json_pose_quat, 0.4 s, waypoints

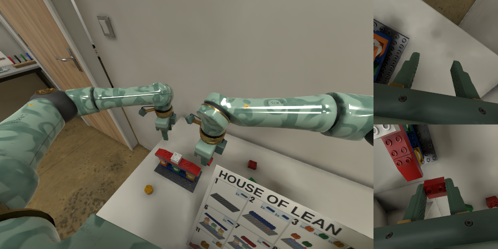R 410 32 904, 0 -1 -100, 97 -23 0, 31. L 508 236 854, 1 0 -100, 99 16 1, 52. Base. Camera 174 26 1301, 66 23 -71, 32 -95 0
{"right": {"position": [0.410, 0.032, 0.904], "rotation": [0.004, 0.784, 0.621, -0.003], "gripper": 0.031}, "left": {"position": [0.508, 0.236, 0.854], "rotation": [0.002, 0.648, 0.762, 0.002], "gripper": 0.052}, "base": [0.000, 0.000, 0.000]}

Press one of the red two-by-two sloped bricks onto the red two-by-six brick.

{"right": {"position": [0.389, 0.097, 0.910], "rotation": [0.003, 0.766, 0.643, 0.000], "gripper": 0.000}, "left": {"position": [0.508, 0.236, 0.855]}}
